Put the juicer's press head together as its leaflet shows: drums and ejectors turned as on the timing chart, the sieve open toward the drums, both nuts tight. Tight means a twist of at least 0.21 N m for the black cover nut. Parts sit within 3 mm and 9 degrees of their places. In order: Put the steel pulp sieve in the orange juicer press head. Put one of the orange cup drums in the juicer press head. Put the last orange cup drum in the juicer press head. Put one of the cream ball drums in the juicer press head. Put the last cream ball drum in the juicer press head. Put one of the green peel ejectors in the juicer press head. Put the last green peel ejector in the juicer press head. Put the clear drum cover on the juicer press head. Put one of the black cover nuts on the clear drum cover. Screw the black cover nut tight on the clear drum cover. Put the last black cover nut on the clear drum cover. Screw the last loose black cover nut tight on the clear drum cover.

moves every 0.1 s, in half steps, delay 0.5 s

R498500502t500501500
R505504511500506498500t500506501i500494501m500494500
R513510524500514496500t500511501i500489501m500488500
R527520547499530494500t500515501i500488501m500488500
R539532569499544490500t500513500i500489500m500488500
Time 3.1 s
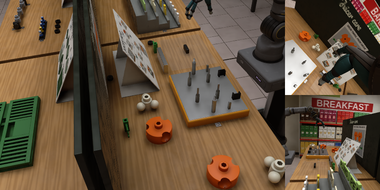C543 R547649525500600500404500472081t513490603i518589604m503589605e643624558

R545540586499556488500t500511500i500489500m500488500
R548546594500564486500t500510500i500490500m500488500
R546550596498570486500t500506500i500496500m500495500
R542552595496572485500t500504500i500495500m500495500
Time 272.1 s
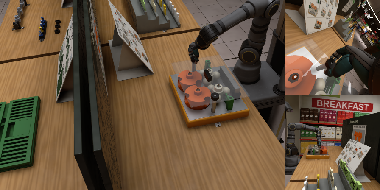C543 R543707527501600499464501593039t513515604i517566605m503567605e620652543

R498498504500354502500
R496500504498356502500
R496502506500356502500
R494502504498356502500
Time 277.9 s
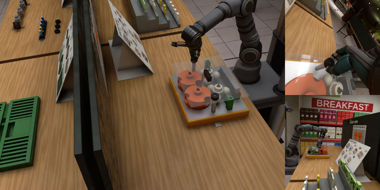C543 R544706528500600499543501590023t511524604i518561606m503559606e596655552

hold
hold
R498500502
hold
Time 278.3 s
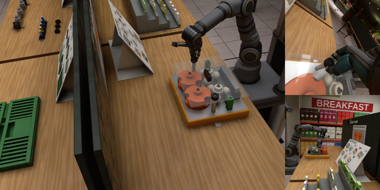C543 R544706528499600499543501590023t512524604i518561606m503558606e596655551

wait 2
R494498502500498500500t503507499i499494499m500496499
R492496502500494500500t500501500i500499500m500499500
R490496502500486498500t500499500i500501500m500501500
R492496502500474498500t500499500i500502500m500501500
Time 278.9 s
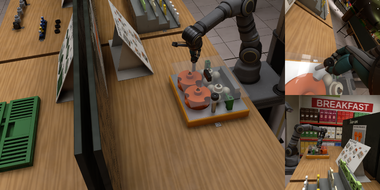C543 R544706528499600500543501590023t512524604i518561606m503558605e597655551

R494498500500450500500t501498500i500502500m500501500
R498498500500426500500t501497500i500502500m500501499
R500498500500400500500t501493500i500505500m501505499
R500498502500386500500t500493500i500503500m501505499
R500498502502390500500i500500499m501504499
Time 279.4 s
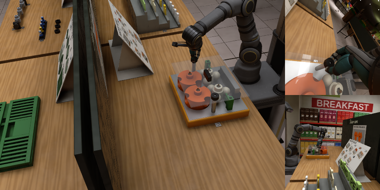C543 R544706528499600500541501591026t512522604i518562606m503560606e597655551

R500498504502406502500i500498500m500501500
R500498504502436502500m500499500
hold
R500498502500484500500
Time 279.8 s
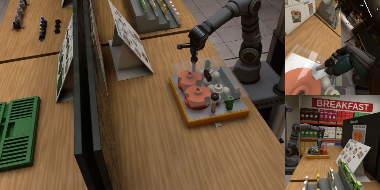C543 R543706528500600499509501600032t513519604i518565606m503563606e606653549

hold
hold
hold
Rt500502500i500496499m500497500
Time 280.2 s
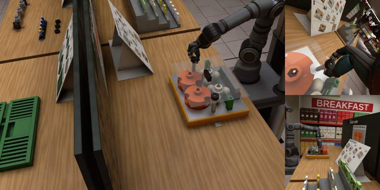C543 R543706528500600499457501590039t512514604i518565606m504566605e627653541

Rt500505500i500494499m500495500
Ri500494500
Rt500504500i500496500m500495500
Rt500504500i500501500m500495500
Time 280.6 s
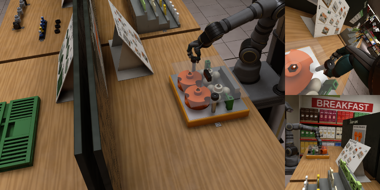C543 R543706528500600499451500587039t512514604i518565606m504565605e629654541

R498500500m499500500
Rt500504500m500501500
Rt500504500
R498500502500502500500t500499500m500499500
R498500502500516500500t501512497i500492499m500494499
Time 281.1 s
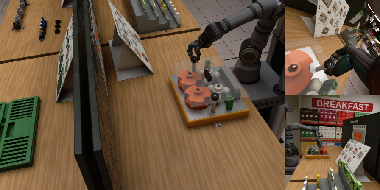C543 R543706528500600499451500587029t512518604i518560605m504561605e629654541

R498500502500532500500t503525491i499483496m500490497
R498500500500544500500t504534484i499478492m501487495
R498500500500550500500t504529487i499481494
R498500502500552500500t505531486i499480493m500486495
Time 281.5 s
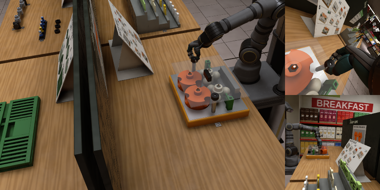C543 R543706528500600499451500587027t512522605i518561605m503561605e629654541

R500500502500554500500t506532485i499479492m500485495
R500500502500554498500
R500500500500554498500
R500500500500554500500
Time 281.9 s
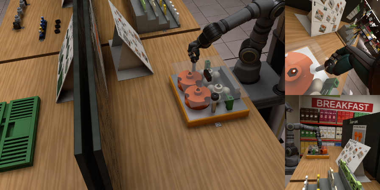C543 R543706528500600499462500593023t512524604i518558605m503560605e625653541

R500500500500552500500
R502500500500538500500
hold
hold
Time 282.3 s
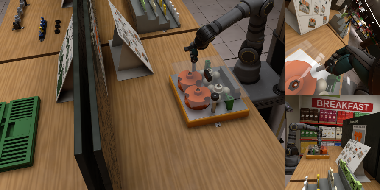C543 R543706528499600500490500599022t511524604i517558605m503560605e614652545

Rt511532485
hold
hold
Rt506518494i499489497m500492497
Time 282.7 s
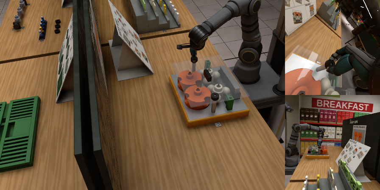C543 R543706528499600500516500599022t508524604i518557605m503560606e603653550

R502498498t499500500i500499500m500499500
Rt500499500i500501500m500501500
R502500498t500499500i500501500m500501500
Rt500499500i499502500m500502500
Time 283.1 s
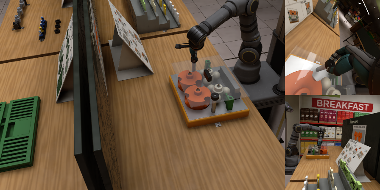C543 R543706528499600500520500598022t508524604i518557605m503560606e602654551

Rt500498500i499502500m500502500
Rt502490500i499507500m500506500
Rt503491500i499508500m500504499
Rt504494500i500507500m500501499
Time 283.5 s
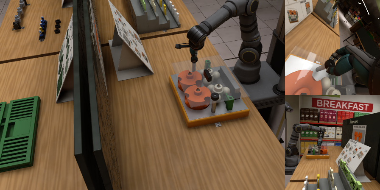C543 R543706528500600500520500598026t508522604i518560605m503562606e601654551

Ri500501500m500498499
R500496502i500497500m500498500
R498480502i500496500
R492460500500498500500
R468444496502490502500
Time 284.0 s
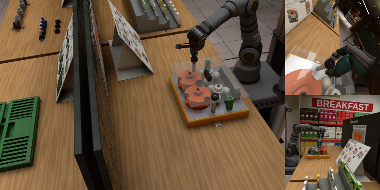C543 R543706528500600500520500598039t509515604i518566605m503567606e601654550

R436440491504478502500e448516499
R402458485506466504500e424528491
R376482480510458504500e412536479
R360502478512452506500e412544467
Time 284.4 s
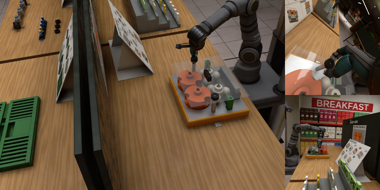C543 R543705528500600500520500598040t512514604i517566605m503565605e602654550

R354512478516448504500e415550459
R358516480520444496500e419556453
R368516482524440488500e421564451
R384518486528440480500
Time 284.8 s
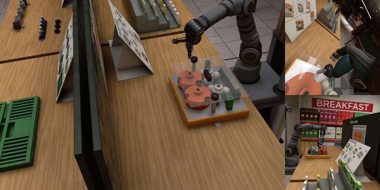C543 R536697527498600501511499599039t512514604i518565605m503565605e595656550

R402518491532440474500
R420516497536444468500
R432516499538446465500
R444514501539448463500
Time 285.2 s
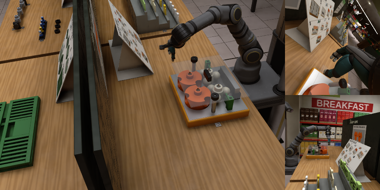C543 R514697523497600507485493599039t512514604i518565605m503565605e581663545

R452514503541450461500
R458514505541450461500
R464514506541452459500
R470514506541454459500
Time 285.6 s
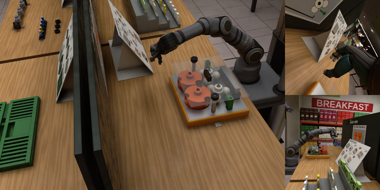C543 R498700522505597523454482587039t512514604i518565605m503565605e571673537

R474514508543456459500
R476514508543456457500
R480514510543456457500
R482514510543456457500
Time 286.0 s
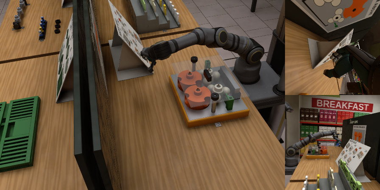C543 R490702523515588545429478566039t512514604i518565605m503565605e567682530

R484514510543456457500
R484514512543458457500
R484514512543458457500
R486514514543458457500
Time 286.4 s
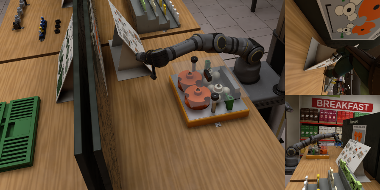C543 R486703524519571568411484542039t512514604i518565605m503565605e565686527

R486516516543458457500e504476530
R486514522543458457500
R486516524541458457500
R486514530541458459500
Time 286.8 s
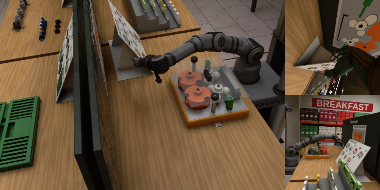C543 R483705526515549586402499518039t512514604i518565605m503565605e565685529

R483514538539460461500
R483510550532468466500
R483508560522476476500
R485504562512486486500
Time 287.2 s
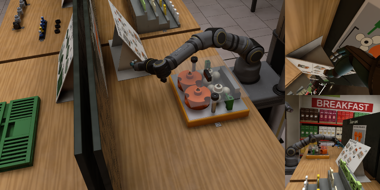C543 R480707529503525597402521498039t512514604i518565605m503565605e566681533

R487502558
R491500540502498496500
hold
hold
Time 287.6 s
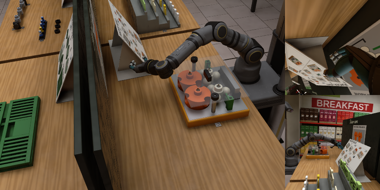C543 R477708534485505599411543484039t512514604i518565605m503565605e568677538

hold
hold
hold
R504496504t501504500i500495500m500495500
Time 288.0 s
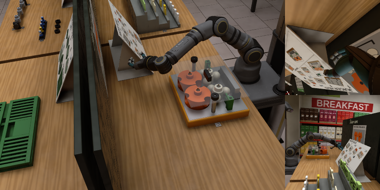C543 R475709543479500598415549482039t512514604i518565605m503565605e569674543

R508494506
Ri500495500m500495500
R506496502t500504500i500495500m500495500
R504500488i500495500m500495500
R506500472t500503500i500495500m500495500
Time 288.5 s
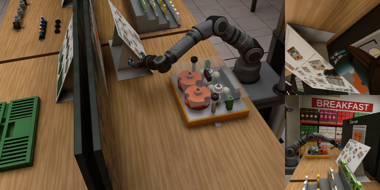C543 R475709544479500598415550482039t512514604i518565605m503565605e569674543

R507500458t500503500i500495500m500495500
R509500452t500503500i500495500m500495500
R509500448t500503500i500495500m500495500
R511498446500502500500t500504500i500495500m500495500
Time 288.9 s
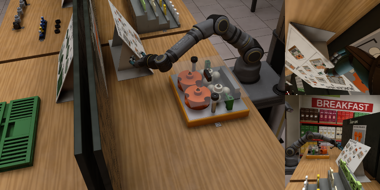C543 R476708544479500598415550482027t513518604i518558605m503558605e570672544

R511500446t500504500i500495500m500495500
R511500446t500504500i500495500m500495500
R511500446t500504500i500495500m500495500e490522474
R511500446t500504500i500494500m500495500
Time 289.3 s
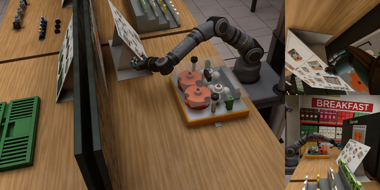C543 R477708538479500598415550482018t513522604i517552605m503552605e570674541

R509498446t500504501
R509498446t500504501
R509498448500502500500t500505500
R511500448t500507500
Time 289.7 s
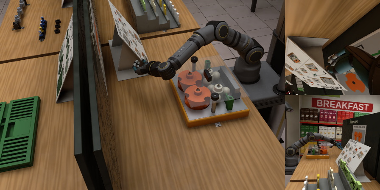C543 R479708530480500598415550483008t513526604i518547606m503546605e569676537

R511500450t500504499i500498500m500499500
R509498454t500508497i500495498m500497499
R506500468t500508497
Rt501512495i499493497m501497498
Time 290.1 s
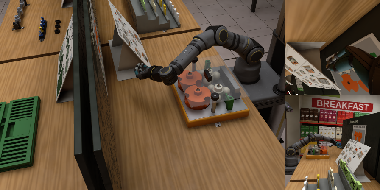C543 R480708521480501598415550483000t513530605i518542605m503542605e568680532

Rt502511496i499495498
R500498500
Rt503514495i499493497m500497498
hold
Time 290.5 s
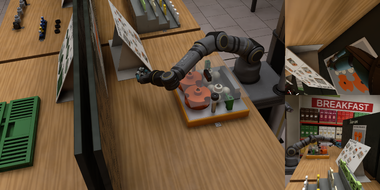C543 R482708513481501598415550483000t512534605i518540605m503540605e567684527

hold
hold
R500498502t503513495
Ri499494497m500498499
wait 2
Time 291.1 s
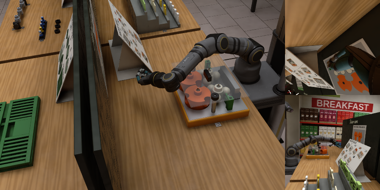C543 R482708512481500598415550483000t511535604i517539604m503540604e567685525

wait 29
R498498516
R496498530t503506497i500500499m500503500
R493498544t502494500i501511502m500510501
R491500548t502484500i501519502m499518501
R491500550500498500500t502484501i501520501m500514501
R491500550i500515499m500513500
R491500552t500494500m501507500
R491500552i500503499
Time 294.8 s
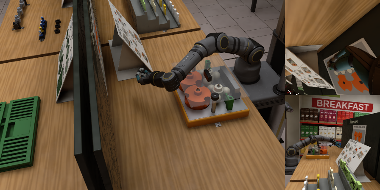C543 R482708513481500598415550483000t511535604i517539604m503541604e567684526

R491500552e502482534
R491500552e502484534
R491500552
R489500552500498500500
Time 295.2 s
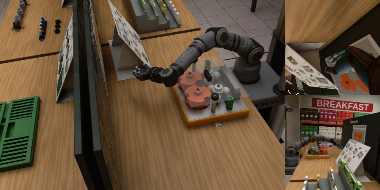C543 R480708520480500598415550483026t513520605i518558606m503558605e568680531

R489498552
R489500552
R489500552
R489500550
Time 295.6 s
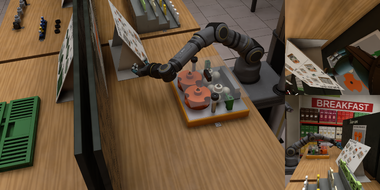C543 R479708528480500598415550483032t513517604i518561605m504562605e568677536

R491500548
R491498544
R494498532
hold
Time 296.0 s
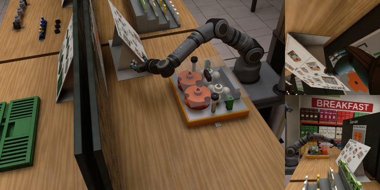C543 R477708536479500598415550482032t513517604i518561605m504562605e569674540

hold
hold
hold
hold
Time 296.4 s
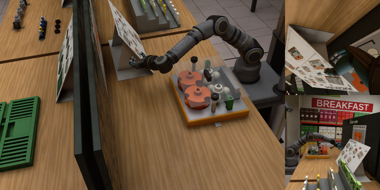C543 R476708543479500598415550482032t513517604i518561605m504562605e570673543

Rt500506500i500496500m500495500
hold
Ri500496500m500495500
Rt500504500i500496500m500495500
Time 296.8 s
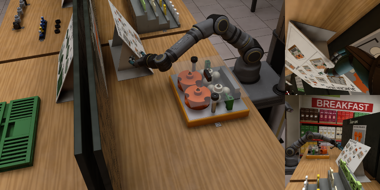C543 R475708546479500598415550482032t513517604i518561605m504562605e570672544

Rt500504500i500496500m500495500
Ri500496500m500495500
Rt500504500i500495500m500495500
Rt500504500i500495500m500495500
Rt500504500i500495500m500495500
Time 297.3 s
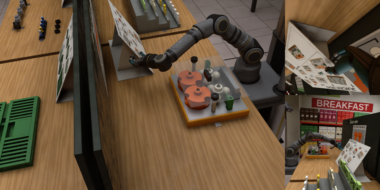C543 R475708546479500598415550482022t513523604i518557605m504557605e570672544

Rt500504500i500495500m500495500
Rt500504500i500495500m500494500
Rt500504500i500495500m500495500
Rt500505500i500495500m500498500
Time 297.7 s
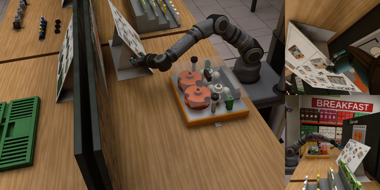C543 R475708546479500598415550482012t513527604i518552605m504551605e570672544

Rt500504498i500498498m500498498
Rt501509496i500495497m500496497
Rt501513494i499493496m500495497
hold
